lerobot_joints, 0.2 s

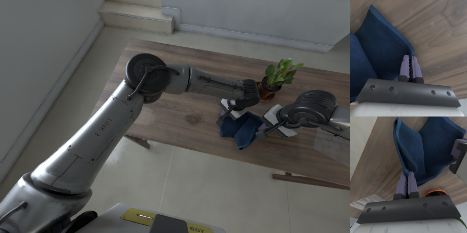R joints 114 62 -124 125 -88 74 -83, 415 -302 105, 0 0 -100, 61 79 0, 4. L joints 91 -13 -110 69 98 -72 38, 482 -177 31, 0 0 -100, 68 73 0, 4. Torso joints 306. Base. Camera 215 11 569, 35 7 -93, 20 -98 0
{"right_j1.pos": 114.4, "right_j2.pos": 62.1, "right_j3.pos": -124.3, "right_j4.pos": 124.8, "right_j5.pos": -87.7, "right_j6.pos": 73.6, "right_j7.pos": -83.1, "right_grip.pos": 4, "left_j1.pos": 91.2, "left_j2.pos": -12.6, "left_j3.pos": -109.6, "left_j4.pos": 69.3, "left_j5.pos": 98.3, "left_j6.pos": -72.1, "left_j7.pos": 37.6, "left_grip.pos": 4, "t1.pos": 305.6, "forward.pos": 0.0, "left.pos": 0.0, "turn_left.pos": 0.0}

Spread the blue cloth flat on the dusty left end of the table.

{"right_j1.pos": 116.3, "right_j2.pos": 62.8, "right_j3.pos": -123.4, "right_j4.pos": 125.3, "right_j5.pos": -85.9, "right_j6.pos": 75.4, "right_j7.pos": -90.1, "right_grip.pos": 0, "left_j1.pos": 94.4, "left_j2.pos": -10.7, "left_j3.pos": -108.9, "left_j4.pos": 72.9, "left_j5.pos": 100.2, "left_j6.pos": -72.8, "left_j7.pos": 38.6, "left_grip.pos": 0, "t1.pos": 305.3, "forward.pos": 0.0, "left.pos": -0.2, "turn_left.pos": 0.0}
